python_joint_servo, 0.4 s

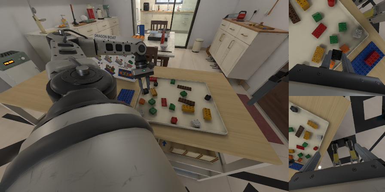R joints 112 9 -88 86 -69 97 -102, 402 27 263, 0 0 -100, 0 -100 0, 110. L joints 79 102 -90 104 112 -81 -96, 287 448 82, -3 -37 -93, -100 9 -1, 30. Torso joints 367. Base. Head 62 44. Camera 79 72 444, 34 63 -70, 88 -47 0
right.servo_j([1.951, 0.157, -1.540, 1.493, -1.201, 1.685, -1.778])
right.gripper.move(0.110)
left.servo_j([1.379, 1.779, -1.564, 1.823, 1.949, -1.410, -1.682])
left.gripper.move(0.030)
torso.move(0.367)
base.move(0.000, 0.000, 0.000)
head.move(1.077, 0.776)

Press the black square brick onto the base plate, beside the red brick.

right.servo_j([1.947, 0.157, -1.543, 1.497, -1.204, 1.681, -1.776])
left.servo_j([1.359, 2.014, -1.615, 1.911, 1.873, -1.564, -2.285])
left.gripper.move(0.000)
torso.move(0.369)
head.move(1.074, 0.775)
